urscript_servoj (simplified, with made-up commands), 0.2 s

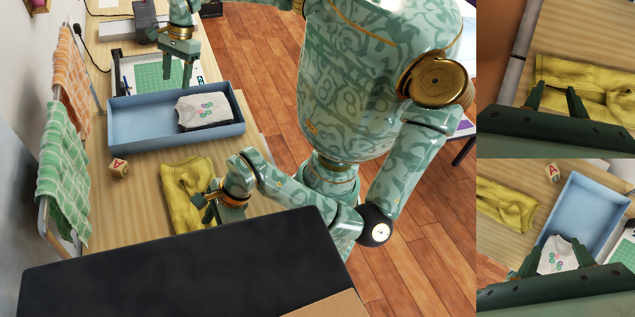R joints 80 53 -62 115 116 -112 66, 475 -222 194, 27 16 -95, 48 -88 -1, 60. L joints 47 25 -37 100 75 -120 71, 555 183 72, 41 -6 -91, -14 -99 0, 43. Torso joints 391. Base. Camera 678 562 795, -29 -57 -76, -90 44 1
right: servoj([1.3961, 0.9247, -1.0889, 2.0043, 2.0327, -1.9626, 1.1581])
right: rq_move(116)
left: servoj([0.8215, 0.4437, -0.6410, 1.7478, 1.3010, -2.0884, 1.2471])
left: rq_move(155)
set_torso([0.391])
set_base([0.000, 0.000, 0.0000])

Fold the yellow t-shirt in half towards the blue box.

right: servoj([1.3968, 0.9240, -1.0895, 2.0047, 2.0329, -1.9632, 1.1596])
left: servoj([0.7989, 0.4759, -0.6207, 1.7475, 1.2860, -2.0354, 1.1846])
